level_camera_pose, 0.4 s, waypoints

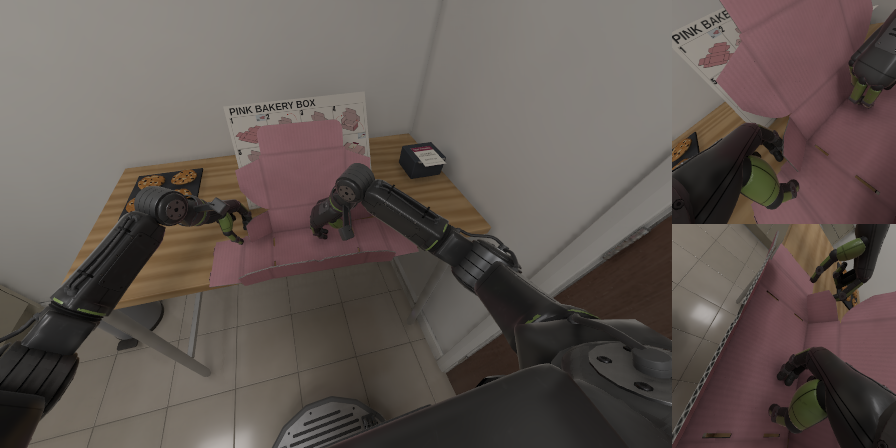R -8 536 452, 27 93 23, -96 25 15, 34, tips 15 22 124, 24 71 125, 6 71 125, -10 41 66, -22 39 60. L -245 507 428, 23 97 -5, -17 -1 -99, 35, tips 15 -22 124, 24 -73 126, 6 -72 125, -10 -40 66, -22 -39 60. Base. Head -17 48. Camera 1421, 0 74 67, 100 0 0
R498634363527593523404525515034t500500500i500500500m500500500r500500500l500500500 L439627357523597495483499401035t500500500i500500500m500500500r500500500l500500500 B500500500 E500500

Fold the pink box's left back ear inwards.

R498635363528593523404526515039i500509501 L441625355518598495476499403034t500499500i500502500
